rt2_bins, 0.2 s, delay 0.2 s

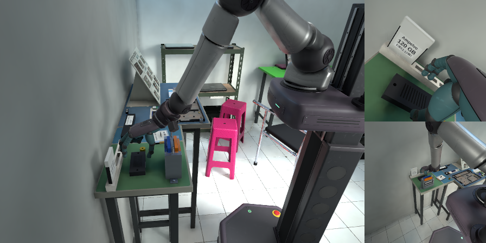R 608 141 50, 20 5 -98, 95 25 21, 67, tips 15 6 124, 24 87 126, 7 87 125, -10 40 66, -21 39 59. Base. Camera 390 733 502, 9 -88 -47, -99 -11 1

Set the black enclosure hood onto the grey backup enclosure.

0 128 129 120 123 149 128 77 128 128 128 128 128 128 128 128 128 128 128 128 128 128 128 128 128 128
